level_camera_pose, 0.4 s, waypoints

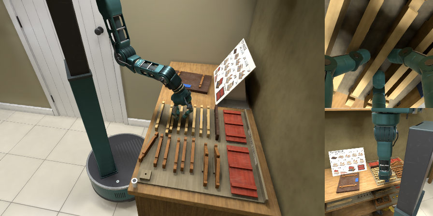R 91 665 778, 0 100 0, -98 1 18, 28, tips 0 -23 153, 19 11 152, -20 11 152. Base. Camera 704, 0 62 78, 100 0 0
R523666444500600500402501518028t500500500i500500500m500500500 B500500500

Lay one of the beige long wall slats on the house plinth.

R523666444501600500402501518005t500511497i496498500m504498500
